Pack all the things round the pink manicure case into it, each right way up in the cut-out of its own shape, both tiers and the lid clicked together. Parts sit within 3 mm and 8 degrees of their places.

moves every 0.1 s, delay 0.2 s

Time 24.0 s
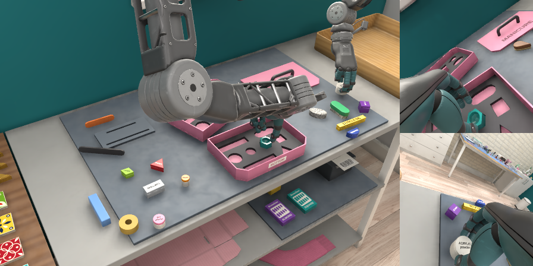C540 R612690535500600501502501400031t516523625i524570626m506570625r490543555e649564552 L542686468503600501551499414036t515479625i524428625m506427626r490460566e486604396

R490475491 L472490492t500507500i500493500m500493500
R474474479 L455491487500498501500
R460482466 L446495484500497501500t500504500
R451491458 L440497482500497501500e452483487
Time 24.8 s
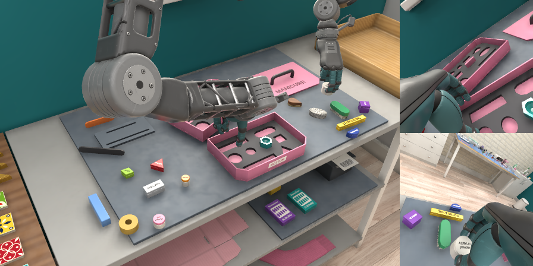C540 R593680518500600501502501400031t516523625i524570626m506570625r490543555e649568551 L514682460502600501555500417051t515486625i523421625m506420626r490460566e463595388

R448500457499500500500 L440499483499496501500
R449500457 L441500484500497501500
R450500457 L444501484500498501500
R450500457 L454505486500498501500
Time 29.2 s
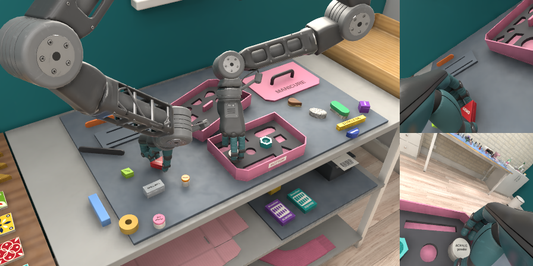C540 R520690456502600499502499400042t515518625i524575626m506575625r490543555e596622510 L470693447500600500562500421031t515476624i524430625m507430626r490459561e436581389

Ri499500500r500497507
Rr500499506
Rr500501504
R502499501t500498500i500501500m500502500r500501503 L501499500
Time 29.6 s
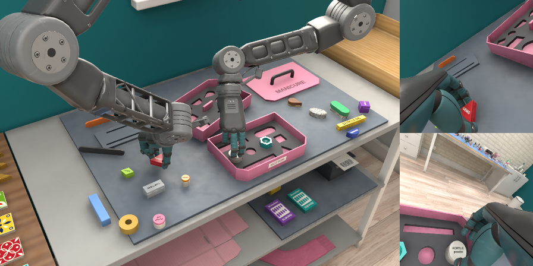C540 R520687456502600499502499400041t515519625i524575626m506575625r490539562e596622511 L470691447500600500562500421031t515476624i524430625m507430626r490459561e435579388

R513494507 L503489500500503500500
R527490515500501500500 L508479501500506500500
R542491524i500501500 L524477505499511500500e493494501
R552495529501502500500 L540481508499515499500
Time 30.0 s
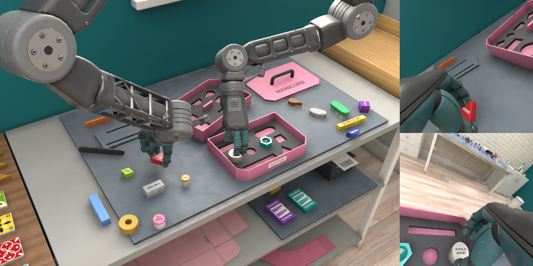C540 R523685457502600499502499400044t515517625i524576626m506576625r490540566e598621511 L471688447500600500560499420031t515476624i524430625m507430626r490459561e434578388

R558497531501502500500e555475524 L552488510499518499500
R558497530500502500500e554469524 L556494509499519499500
R557498531500502500500 L556498509499520500500
R557498532500502500500 L556499510499521500500
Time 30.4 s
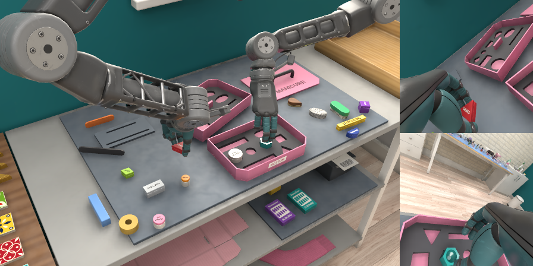C540 R544683469501600500500500400044t515517625i524576626m506577625r490540566e618614521 L487682450501600498541498409031t515476624i524430625m507430626r490459561e435578388

R557498531500502500500 L556500510498521500500
R557498531500502500500 L556500510498522499500
R557499531501503500500 L556500510498522499500
R557499531 L556500510499522500500e525525511
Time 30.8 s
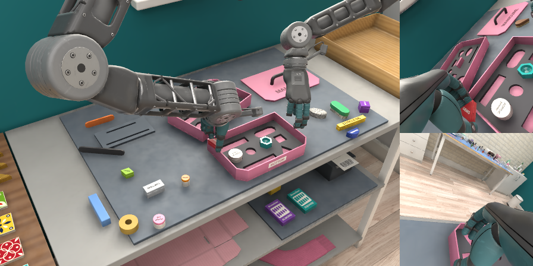C540 R567682482501600500497500400044t515517625i524576626m506577625r490540566e637598532 L510681453499600496513496401031t515476624i524430625m507430626r490459561e445587388

R556498531500502501500 L556500509498521500500
R557498531500502501500 L555500510498521500500
R557498532500503500500 L555502510498520500500
R557498531 L554506509499519500500
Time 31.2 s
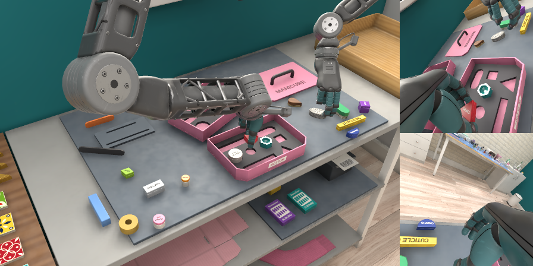C540 R591681495500600500494500400044t515517625i524576626m506577625r490540566e649576544 L533681457498600494482494402031t515476624i524430625m507430626r490459561e456597391

R556499531500502500500 L545512507499516500500
R555501530 L533518506499513500500e520518521
R545505525501502500500 L519521503499509500500e511514518
R532508517 L507519502500506500500
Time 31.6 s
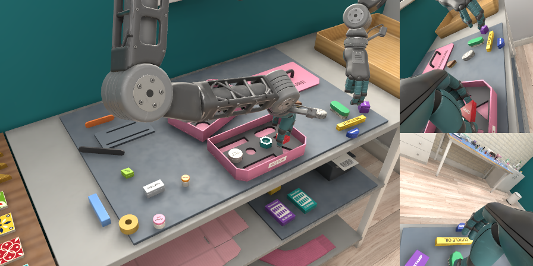C540 R614680508500600501491501400044t515517625i524576626m506577625r490540566e652557552 L553685461495600493459492409031t515476624i524430625m507430626r490459561e469606398

R516507508 L501512499
L499504499
hold
hold
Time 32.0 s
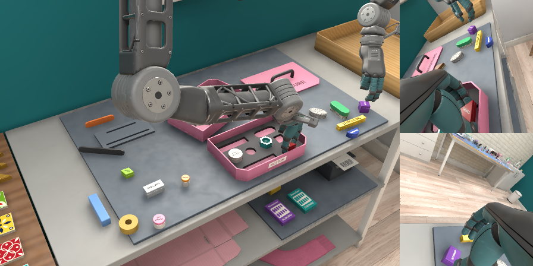C540 R625683514500600501489501401044t515517625i524576626m506577625r490540566e652551554 L557691461495600494452492413031t515476624i524430625m507430626r490459561e472610404

hold
hold
R500512501 L500502499501501500500
R500524502499499501500 L499503498
R499529501 L499504498501501500500
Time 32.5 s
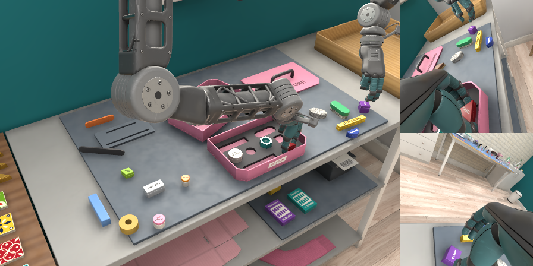C540 R625683514500600501489501401044t515517625i524576626m506577625r490540566e652551554 L557691461495600494452492413031t515476624i524430625m507430626r490459561e472610404

R500524500500499500500 L500503499
R500514500 L501503501
hold
L500502501
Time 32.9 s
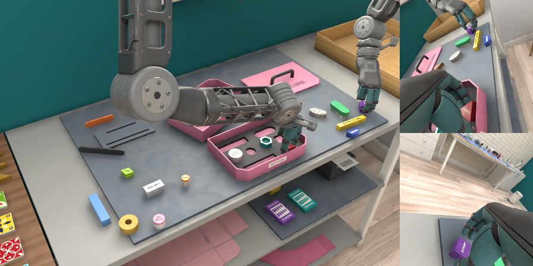C540 R625693514499600500490500400044t515517625i524576626m506577625r490540566e651561551 L556693461495600495451493413031t515476624i524430625m507431626r490459561e472610404

R501500500 L500502500
L500502500
L499503500
hold
